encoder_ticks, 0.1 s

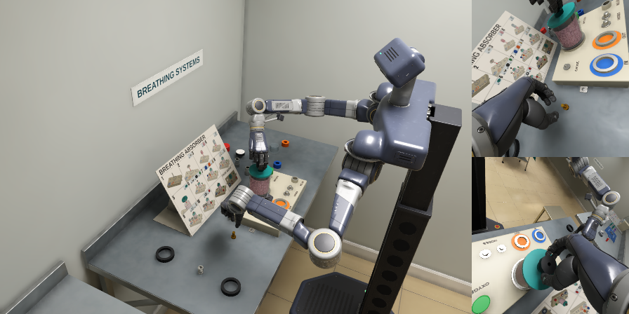R joints 9 77 -72 59 106 -89 -74, 483 41 1016, -1 -1 -100, -54 84 0, 35, tips 14 20 124, 24 70 125, 6 70 125, -9 40 64, -21 40 58. L joints 81 65 -89 91 91 -63 -46, 461 317 928, 0 0 -100, -64 77 0, 20, tips 15 -30 124, 24 -64 125, 6 -64 125, -10 -40 66, -21 -39 59. Torso joints 628. Base. Camera 23 1275 1928, 35 -75 -56, -90 -44 3
2148,2927,1224,2715,3250,1039,1203,35,14,20,124,24,70,125,6,70,125,-9,40,64,-21,40,58,2966,2793,1031,3084,3085,1327,1525,20,15,-30,124,24,-64,125,6,-64,125,-10,-40,66,-21,-39,59,628,0,0,2048

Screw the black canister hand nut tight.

2254,2906,1189,2898,3162,1218,1526,20,17,38,120,23,62,124,6,62,123,-9,40,62,-20,40,56,2966,2792,1031,3083,3085,1327,1523,19,15,-30,124,24,-65,125,6,-64,125,-10,-40,66,-21,-39,60,628,0,0,2048
